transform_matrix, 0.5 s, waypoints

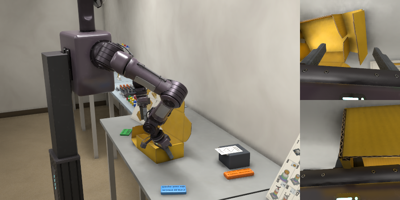R 400 -109 25, 47 -4 -88, -2 100 -5, 12. L 398 183 148, -3 -26 -97, 26 93 -26, 109. Base. Camera -441 -1642 813, 42 87 -27, 90 -44 -4
right matrix: -0.882 -0.015 0.470 0.400 -0.038 0.998 -0.040 -0.109 -0.469 -0.053 -0.882 0.025; gripper: 0.012
left matrix: -0.964 0.262 -0.032 0.398 0.262 0.930 -0.258 0.183 -0.038 -0.258 -0.965 0.148; gripper: 0.109
base: 0.000 0.000 0.000

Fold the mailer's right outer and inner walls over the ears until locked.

right matrix: -0.868 0.001 0.497 0.398 -0.041 0.996 -0.074 -0.111 -0.495 -0.084 -0.865 0.012; gripper: 0.010
left matrix: -1.000 0.007 -0.002 0.401 0.007 0.949 -0.315 0.189 -0.001 -0.315 -0.949 0.112
